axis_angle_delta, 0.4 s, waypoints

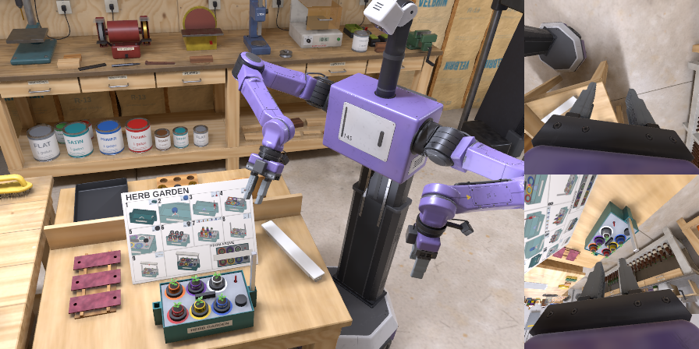R 569 -75 333, 54 10 -83, -24 97 -5, 28. L 430 386 313, 0 0 -100, 85 53 0, 54. Base. Camera 1294 637 1152, -59 -56 -59, -71 71 4

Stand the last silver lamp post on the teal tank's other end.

right position: -3.3 -9.0 5.4; rotation: -0.18 0.18 0.97 27.2
left position: 0.0 0.0 0.0; rotation: -0.24 0.16 -0.96 0.6
base: 0.0 0.0 0.0
